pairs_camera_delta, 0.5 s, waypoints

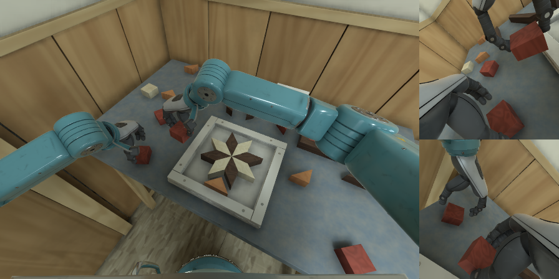R -91 -36 549, 0 60 80, -83 -44 33, 47, tips 15 10 125, 21 72 125, 4 72 126. L -225 26 562, 0 61 80, -2 80 -61, 71, tips 15 -4 125, 21 -89 126, 4 -90 125. Base. Camera 517, 0 -61 -80

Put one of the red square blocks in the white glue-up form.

R: position x=+46 y=+72 z=-44 rotation rx=-0.4 ry=-3.1 rz=-4.5 grip=-15 thumb thumb_x=+1 thumb_y=+14 thumb_z=-1 index index_x=+0 index_y=-9 index_z=-2 middle middle_x=+0 middle_y=-6 middle_z=-1 | L: position x=+0 y=+0 z=+0 thumb thumb_x=+0 thumb_y=+0 thumb_z=+0 middle middle_x=+0 middle_y=+0 middle_z=+0
